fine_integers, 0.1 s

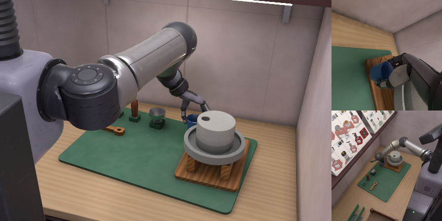R 566 -262 86, -19 -8 -98, 42 -91 0, 50, tips 13 12 105, 17 75 107, 3 72 105, -10 71 102. Base. Camera -488 -459 764, 82 23 -52, 28 -96 2
56610,-26235,8585,30113,6618,-3235,4975,1281,1153,10453,1711,7536,10703,333,7240,10538,-998,7113,10229,0,0,0

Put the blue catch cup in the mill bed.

59767,-31425,7253,30225,6080,-3097,3513,1181,2278,10333,1714,7536,10702,316,6210,10356,-1005,7174,10227,-7,-1,-1
